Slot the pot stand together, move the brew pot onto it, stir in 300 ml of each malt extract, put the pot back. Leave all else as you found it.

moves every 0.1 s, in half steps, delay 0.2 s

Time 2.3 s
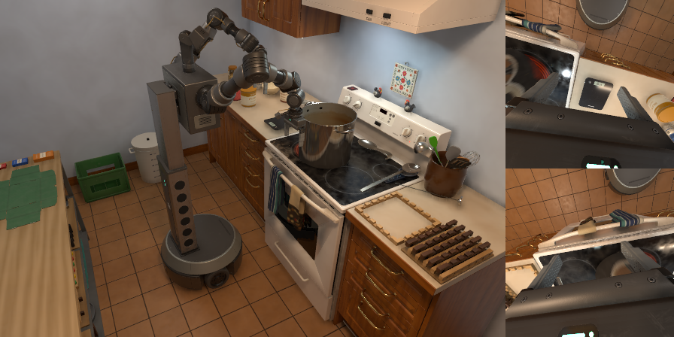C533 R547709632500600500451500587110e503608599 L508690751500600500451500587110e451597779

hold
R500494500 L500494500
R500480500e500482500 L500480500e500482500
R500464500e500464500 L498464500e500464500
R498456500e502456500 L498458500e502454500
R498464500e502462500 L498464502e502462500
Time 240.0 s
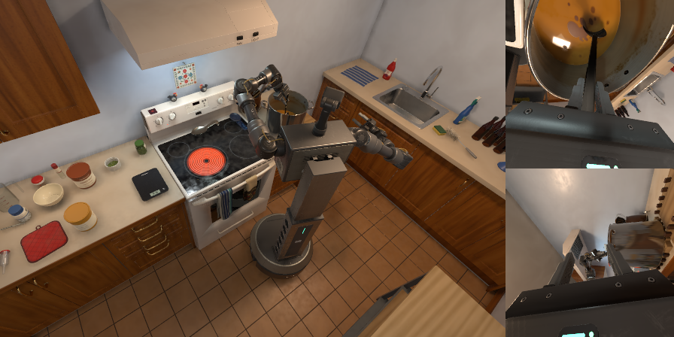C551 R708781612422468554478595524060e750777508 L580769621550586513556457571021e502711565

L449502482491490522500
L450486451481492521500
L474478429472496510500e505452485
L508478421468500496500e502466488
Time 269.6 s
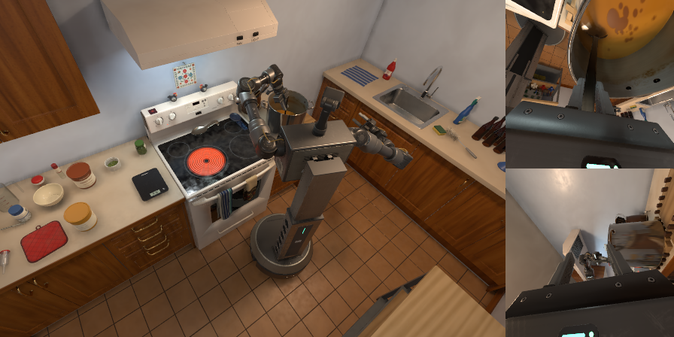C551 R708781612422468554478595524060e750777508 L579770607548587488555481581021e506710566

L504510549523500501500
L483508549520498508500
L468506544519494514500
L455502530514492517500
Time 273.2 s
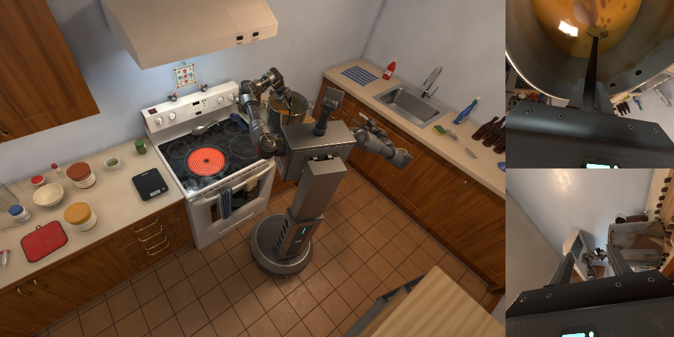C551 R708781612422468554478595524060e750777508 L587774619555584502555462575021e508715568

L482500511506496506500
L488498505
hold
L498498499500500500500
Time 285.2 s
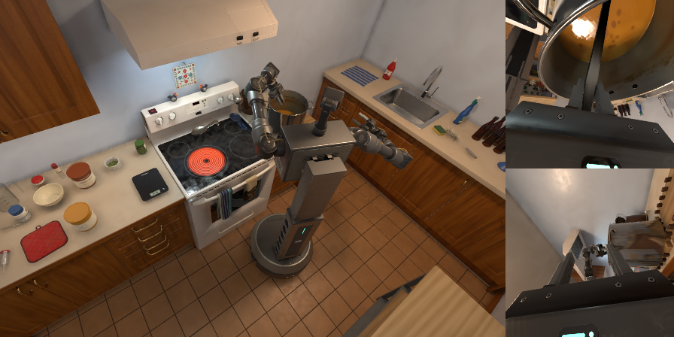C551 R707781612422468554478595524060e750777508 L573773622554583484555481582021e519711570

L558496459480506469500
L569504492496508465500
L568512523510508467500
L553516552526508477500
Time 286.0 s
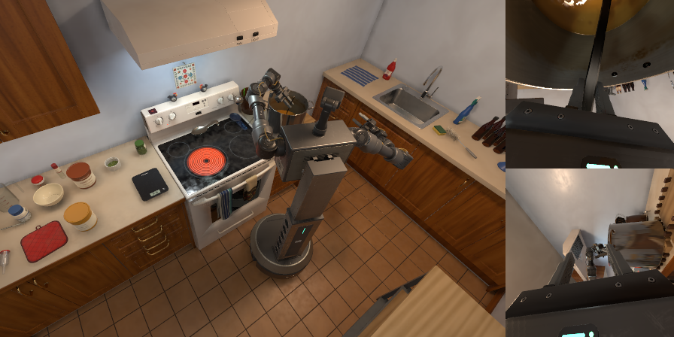C551 R708781612422468554478595524060e750777508 L590775622572566477555467576021e521722573

L423492506507488531500
L428486470491488531500
L446482444478492523500
L478480428469496512500
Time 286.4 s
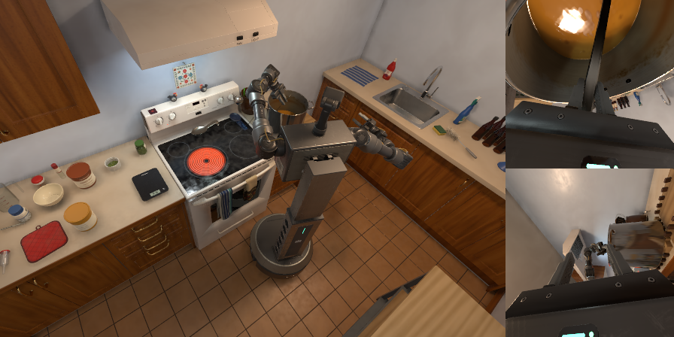C551 R708781612422468554478595524060e750777508 L578774628559580489555470578021e521715572

L508482427466498496500e485490493
L538490438470502480500e480514498
L558496459480506471500e477538506
L569506492496508465500
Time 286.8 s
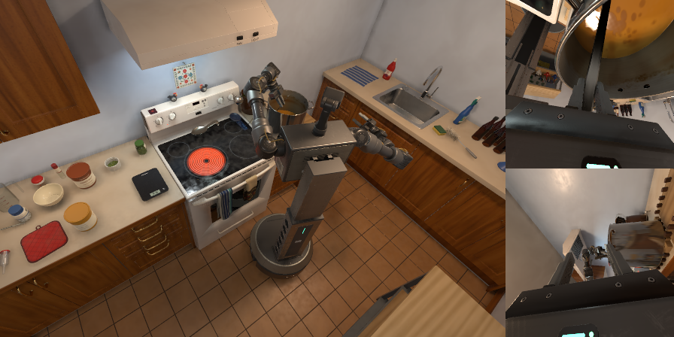C551 R708781612422468554478595524060e750777508 L575771615556579474554490584020e518710569

L568512525512508466500
L553516554526506477500
L532518573533504489500
L496516576534498506500
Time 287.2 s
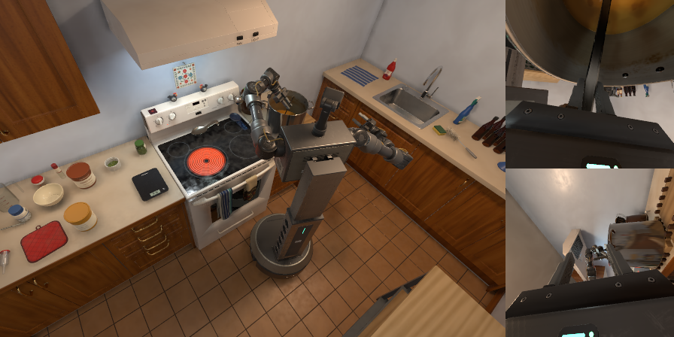C551 R707781612422468554478595524060e750777508 L586772613569566469555481581021e516719571

L463510566530492518500
L434500538519488527500
L423492506505486531500
L430486470489488528500
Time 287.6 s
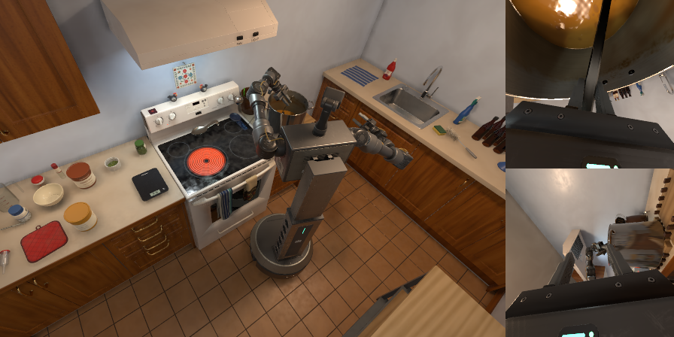C551 R708781612422468554478595524060e750777508 L586775629567573486555464575021e522719572

L448482444477492522500
L478482428467496511500
L508482425465500498500
L538488438472502481500
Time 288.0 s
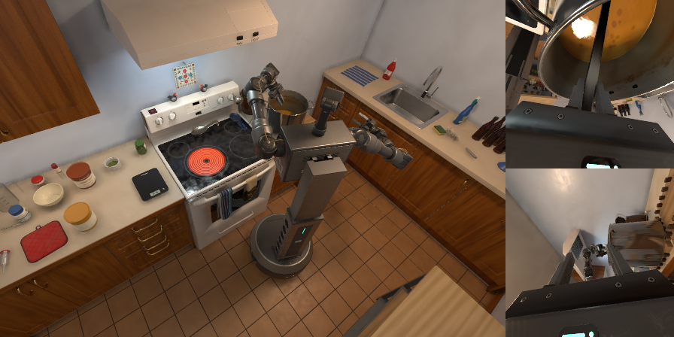C551 R707781612422468554478595524060e750777508 L573773622554583483554482582020e519710570

L558496459482504469500
L569506492496508465500
L568512525512510468500
L551516553525508478500
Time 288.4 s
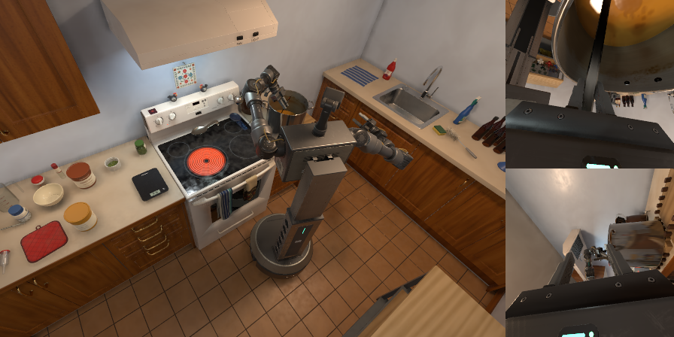C551 R708781612422468554478595524060e750777508 L581771611564571468554488583020e515714570

L526516566532502491500
L496512561528498504500
L476506545520494510500
L472500525511494512500
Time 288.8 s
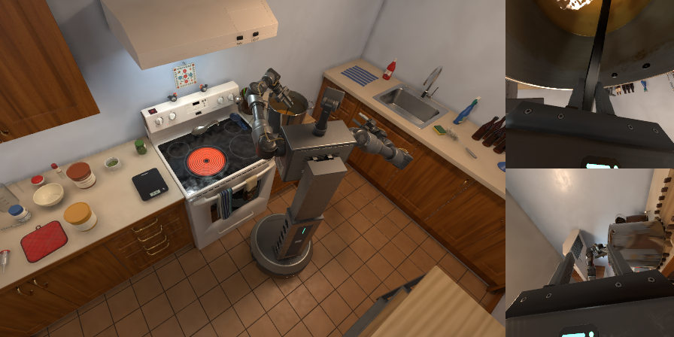C551 R708781612422468554478595524060e750777508 L589774622571567477555468577020e520720572

L476498511506496508500
L488498505503498505500
hold
L500498500
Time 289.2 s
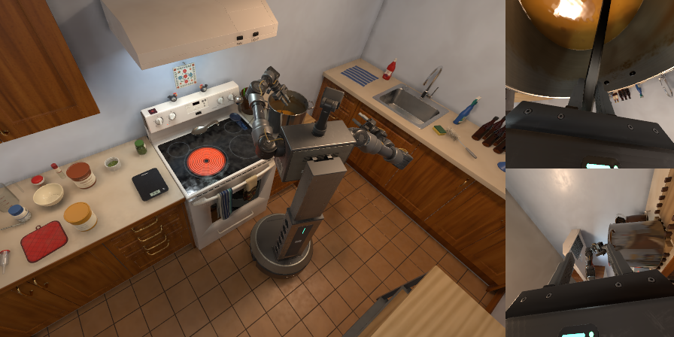C551 R707781612422468554478595524060e750777508 L584775627566573484555466576020e521718572

hold
hold
hold
L494498500503498505500
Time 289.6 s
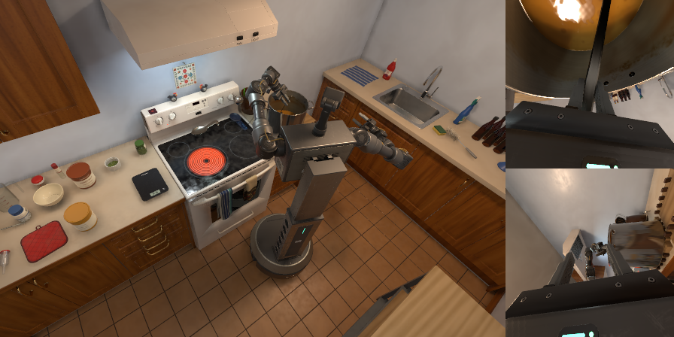C551 R708781612422468554478595524060e750777508 L584775627566574484555467577020e521717572

L487498502505496510500
L480496504509496517500
L476494503511494520500
L474494504510492522500
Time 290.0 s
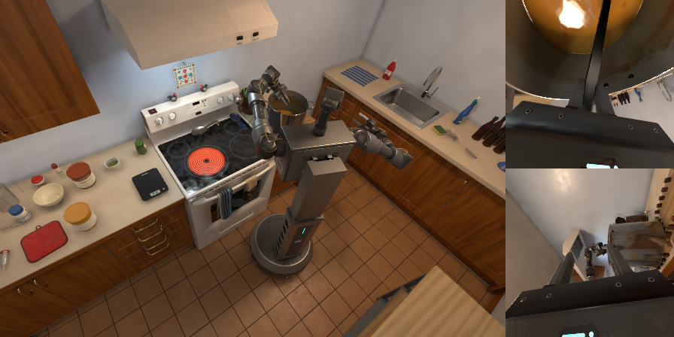C551 R708781612422468554478595524060e750777508 L583774627563577487555468577020e520716571

L474494504510492522500
L474496504510494522500
L471494506510494522500
L471494506509492524500
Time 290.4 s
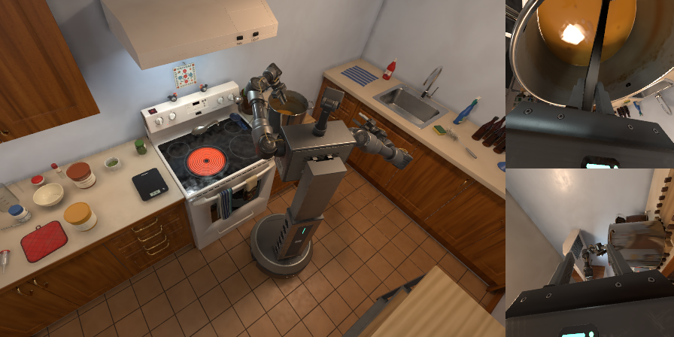C551 R708781612422468554478595524060e750777508 L578773628551586496556471577020e519711570

L472492504511492524500
L474494503511492524500
L474492504512492522500
L475494505509494519500
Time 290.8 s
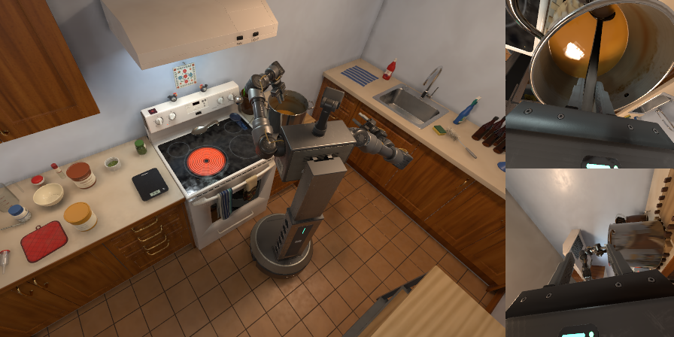C551 R708781612422468554478595524060e750777508 L572772629536593505557474578021e520705568

L480494504507494517500
hold
L496498499
L498498499
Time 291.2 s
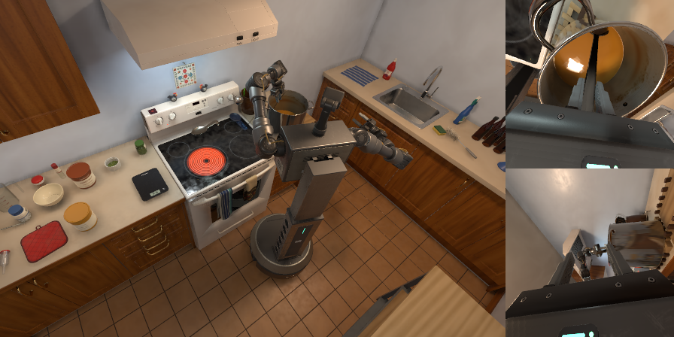C551 R708781612422468554478595524060e750777508 L568772630524596511556477579020e521701567

hold
hold
L502498486496500501500
L506496468488500498500
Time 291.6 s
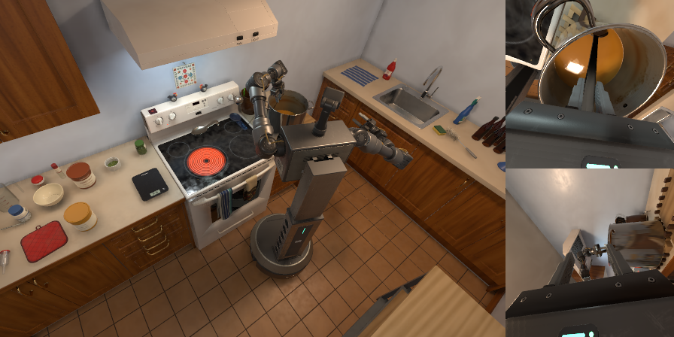C551 R708781612422468554478595524060e750777508 L567772630523597511556477580020e521701566

L514492446479500494500
L522492429470500489500
L542492425467502479500
L560494435469504472500
